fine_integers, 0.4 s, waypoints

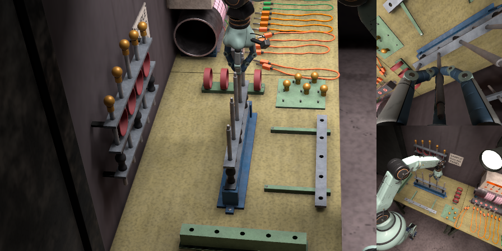R 516 -239 276, 3 0 -100, 87 49 3, 5, tips 0 -10 146, 9 6 147, -10 6 147. Base. Camera 322 1302 1319, 18 -76 -63, -98 -17 -8
51550,-23943,27593,15670,26962,291,502,0,-970,14559,860,554,14652,-972,634,14651,0,0,0

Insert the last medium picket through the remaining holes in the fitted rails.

51556,-23935,27285,15653,26947,272,2239,0,934,13362,-2289,-806,12200,2276,-768,12103,-16,-9,1
